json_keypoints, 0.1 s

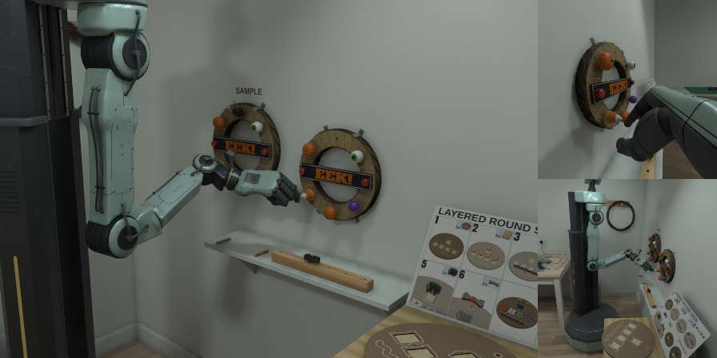R 460 303 180, 61 43 -66, 77 -53 36, 13, tips 20 34 148, 20 80 149, 8 52 87, -14 49 77. Camera 499 -1134 566, -7 97 -22, 100 7 1
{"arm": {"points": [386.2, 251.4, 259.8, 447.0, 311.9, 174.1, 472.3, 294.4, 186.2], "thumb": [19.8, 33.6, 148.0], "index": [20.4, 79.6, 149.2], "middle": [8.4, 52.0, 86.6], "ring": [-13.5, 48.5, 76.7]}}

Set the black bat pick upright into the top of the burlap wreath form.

{"arm": {"points": [396.3, 246.5, 258.3, 449.4, 301.1, 163.6, 480.8, 285.2, 180.0], "thumb": [19.8, 28.8, 149.1], "index": [20.1, 83.3, 150.5], "middle": [8.3, 52.0, 89.3], "ring": [-13.6, 48.5, 79.7]}}
